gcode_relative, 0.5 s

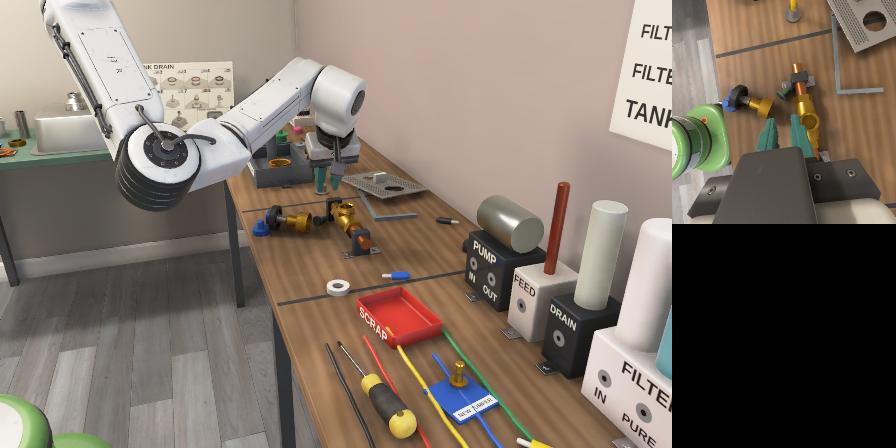R 740 -1 126, 4 48 -88, 100 -7 1, 21. Camera 408 -967 497, 31 86 -41, 94 -35 -1

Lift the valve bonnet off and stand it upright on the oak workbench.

G91 G1 X-15.5 Y17.3 Z-15.3 A-22.4 B1.1 C18.7 S65.4
